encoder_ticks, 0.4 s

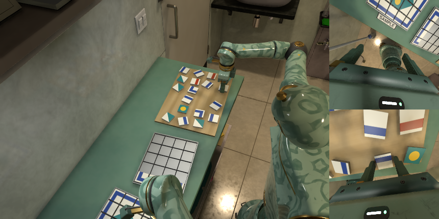R joints 111 106 -93 120 -128 115 -14, 339 -510 878, 0 0 -100, -18 -98 0, 52. L joints 152 48 -111 102 164 -122 93, 476 250 1087, 1 0 -100, 1 -100 0, 110. Torso joints 200. Base. Camera 391 454 1801, 17 -64 -75, -98 -18 -8
3316,3257,988,3411,591,3355,1889,52,3774,2592,786,3210,3914,665,3111,110,200,0,0,2048

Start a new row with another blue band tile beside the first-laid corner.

3318,3262,987,3413,595,3349,1889,39,3774,2592,786,3210,3914,665,3111,110,200,0,0,2048
